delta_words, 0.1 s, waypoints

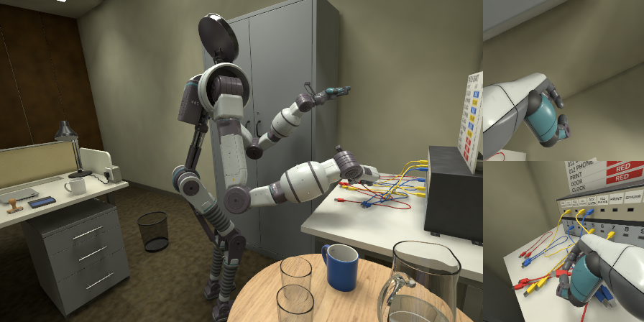R 510 397 1025, 7 70 71, 100 -1 -9, 1, tips 25 42 133, 27 72 135, 9 56 79. L 594 -28 1350, 79 -18 -59, -60 0 -80, 7, tips 24 -39 133, 26 -78 135, 9 -54 93. Base. Camera 1251, -2 24 97, 100 7 0

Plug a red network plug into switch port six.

R right 15 up 15 near 13 tipnear 1 cw 28 close 1t502519490i504482490m500500500 L right 0 close 1t500499500i500500500m500501500 B500500500
